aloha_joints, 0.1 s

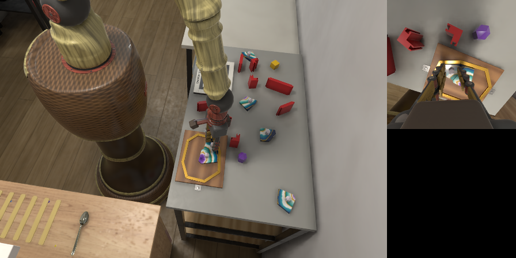R joints 25 30 44 91 0 15 -41, 474 -205 896, 0 0 -100, 28 -96 0, 33. Torso joints 418. Base. Camera 398 -677 1792, 0 51 -86, 100 1 0
[0.434, 0.525, 0.761, 1.597, -0.001, 0.255, -0.713, 0.25, 0.418, 0.000, 0.000, 0.000]

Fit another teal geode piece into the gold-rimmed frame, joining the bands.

[0.424, 0.470, 0.747, 1.631, -0.001, 0.291, -0.703, 0.25, 0.418, 0.000, 0.000, 0.000]
